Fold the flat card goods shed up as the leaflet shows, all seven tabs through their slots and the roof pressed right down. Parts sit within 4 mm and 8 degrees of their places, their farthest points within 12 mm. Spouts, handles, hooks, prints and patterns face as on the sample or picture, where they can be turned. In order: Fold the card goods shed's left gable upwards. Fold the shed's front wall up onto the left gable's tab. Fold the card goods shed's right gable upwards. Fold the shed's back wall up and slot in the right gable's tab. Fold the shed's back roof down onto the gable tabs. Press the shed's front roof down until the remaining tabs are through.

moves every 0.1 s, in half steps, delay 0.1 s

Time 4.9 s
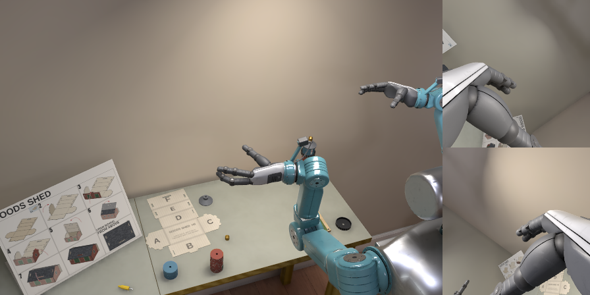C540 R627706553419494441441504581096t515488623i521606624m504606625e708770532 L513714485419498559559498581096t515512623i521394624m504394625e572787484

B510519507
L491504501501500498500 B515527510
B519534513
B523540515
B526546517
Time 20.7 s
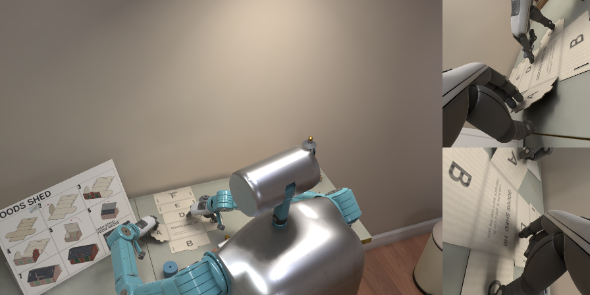C540 R488860563508593537403499523072t515487622i515605624m506544575e578803531 L439855538504592540445535424034t515477624i521429626m504429625e445807436

Rt501504501
Rt504504501
hold
Rt502504501 L505500508502506497500t500496501i500506500m500505500
Rt504504501 L513498516507514493500
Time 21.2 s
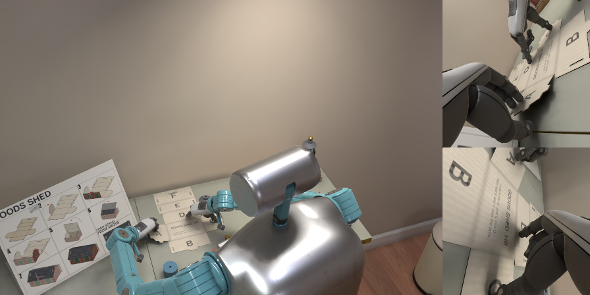C540 R488860563508593537403499523072t515488622i515606624m506544575e579803531 L440856538505591541444536425033t515477624i521429626m504429625e446807437

Rt503504501 L520492520506520494500t500495500i500506500m500505500
Rt502504501 L522484514501522503500t500494500i500506500m500505500
Rt500504501 L525478509497522512500t500494500i500506500m500505500
Rt503504501 L528478509495524518500t500500499i500507500m500505500
Rt505503501i501499501 L529478510494524520500t500502500i500507500m500505500
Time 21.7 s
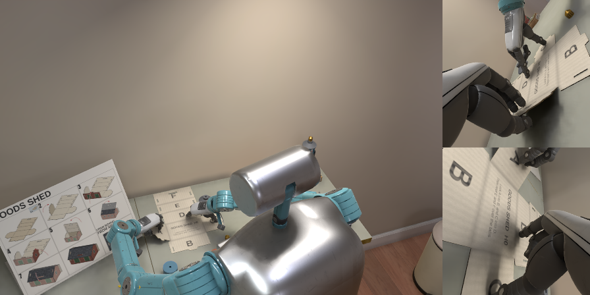C540 R488860563508593537403499523071t514489622i515606623m506544575e579803531 L446852542510591541431536437016t515469625i521439626m504438626e446804445

L530478512493522522500i500507500m500505500
Rt502504501i501498501 L528482511491522521500i500507499m500506500
L528484511491524521500m500506500
Rt504503501 L527486510493524522500m500506500
Rt504503501 L525490509493524522500t500494499i500502499m500500499
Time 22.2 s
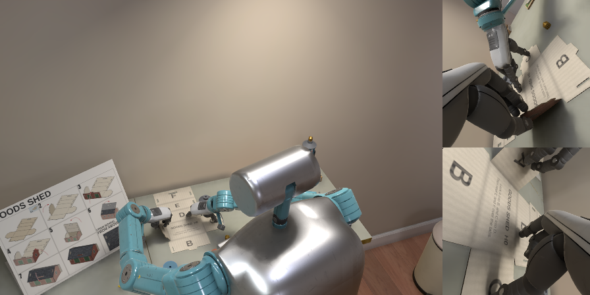C540 R488860563508593537403499523071t515489621i515606623m506544575e579804531 L453847544500594534413516453010t515472625i521449625m504446626e446799451

Rt500504501 L519496508492522519500t500489497i499505498m500500498
Rt504504501i501497501 L517498506492520519500t501485496i499507497m500501498
Rt503504501 L511500505496514514500t501486496i499507497m500503499
Rt505503501i502497501 L505500503498508506500i500508497m500503499
Rt504503501 L500500500499502502500i500509496m500503499
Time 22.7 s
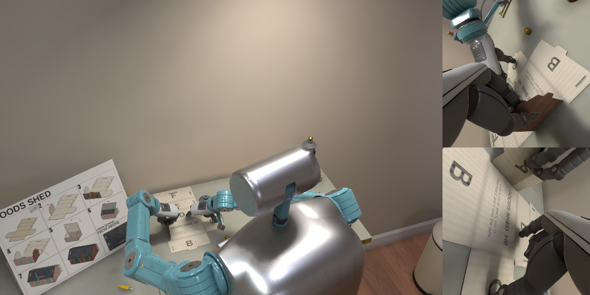C540 R488860563508593537403499523071t515489621i515606623m506544575e579804531 L457846546490595530405500468000t516464623i520451624m504449624e447795457

Rt502504501 L500500500t501489496i499511496
R501508498
Rt499504501
Rt504504502i501496502
hold
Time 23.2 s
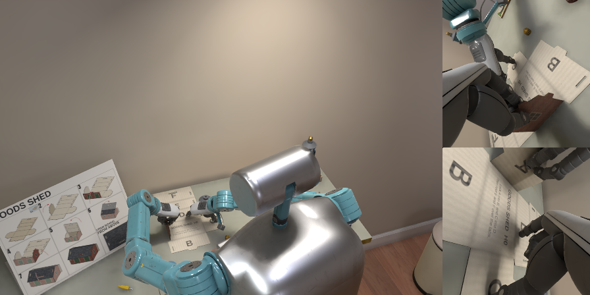C540 R488860563508593537403499524071t515489621i515606623m506544575e579804531 L457846546490595529405500468000t516464623i521452625m504451623e447794458

Rt502504501
Rt504504501
R503506499 L497500501
R501504498499500497500t503503501
R504486493502496494500t504503501
R508466484507492490500t502503501i501496501
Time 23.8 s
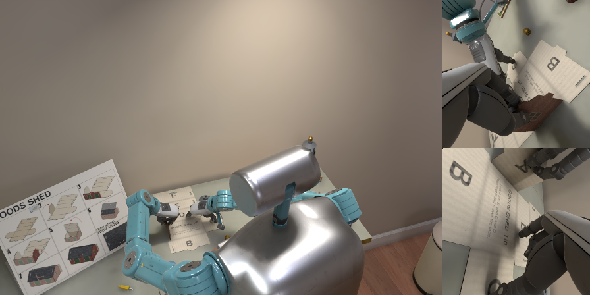C540 R488860563509592537403500523070t516489622i516606624m506544575e578803531 L457846546490595529405500468000t516464623i521453625m504451623e447794458

R507448464513486487500t498500501i501499500
R500444438515482484500t496497501i499503499e497486512
R496454418516482482500e482490505
R490466410516482482500t501497500
R488478409516480482500t501499500
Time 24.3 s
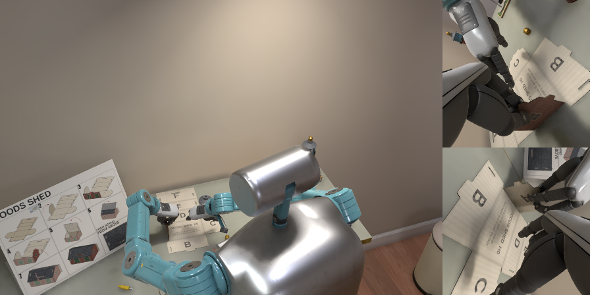C540 R489847549514585550401511510071t515489623i516605624m506544575e578801534 L457846546490595529405500468000t516464623i521453625m504450623e447794458

R488490409516480482500
R486502412518480480500t499500500
R483508417516482479500
R482514426514482483500
R483518434514484485500
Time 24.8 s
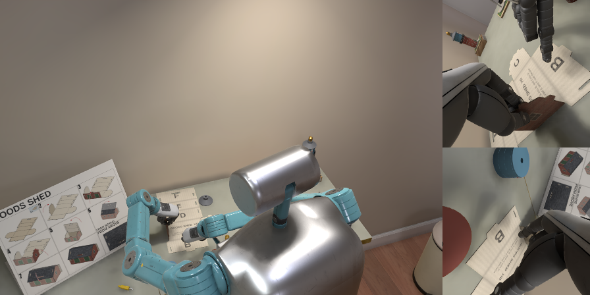C540 R485846527517574565404527495072t515488623i515605624m506544575e566803528 L457846546490595529405500468000t516464623i521453625m504450623e447794458

R487522458508490491500 L500492500
R492522483502496497500 L500478500
R495516504 L500460500
R496508514 L500448500
R494502520 L500452500
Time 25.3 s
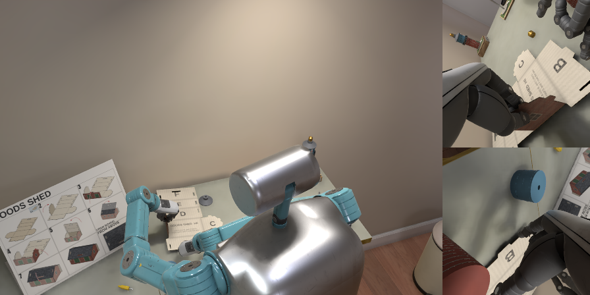C540 R482850520517569570406533491072t515488623i515605624m506544575e560805522 L457840546490595529405500468000t516464623i521453624m504450623e446793457

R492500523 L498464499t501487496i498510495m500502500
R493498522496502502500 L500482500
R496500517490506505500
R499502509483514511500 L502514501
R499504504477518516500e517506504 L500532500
